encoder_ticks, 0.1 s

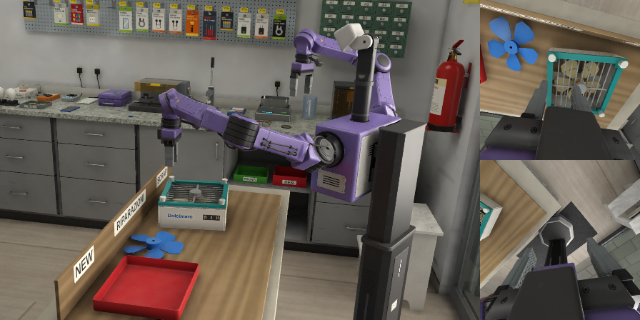R joints 154 34 65 94 96 128 -172, 407 -119 450, 0 0 -100, 0 -100 0, 94. L joints 143 65 41 82 -33 -115 82, 515 491 253, -1 0 -100, 57 -82 0, 44. Torso joints 721. Base. Camera -708 1564 787, 62 -73 -31, -75 -66 5
3802,2437,2790,3118,3140,3502,96,94,3680,2782,2509,2985,1674,742,2978,44,721,0,0,2048

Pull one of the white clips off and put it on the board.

3803,2438,2790,3119,3139,3502,96,94,3639,2813,2495,2958,1613,811,2948,44,721,0,0,2048
